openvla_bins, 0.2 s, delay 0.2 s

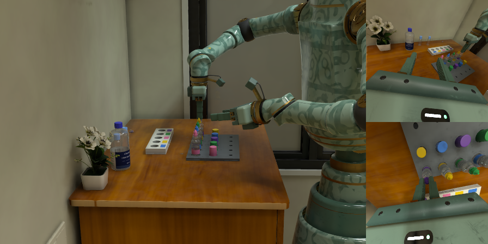R 65 -24 1787, 2 97 25, -11 25 -96, 11. L 111 -20 1359, -75 6 65, 63 -20 75, 52. Base. Camera 520, -2 -97 -25

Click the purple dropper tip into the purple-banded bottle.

128 128 128 128 128 128 16 128 128 128 128 128 128 120 128 128 128
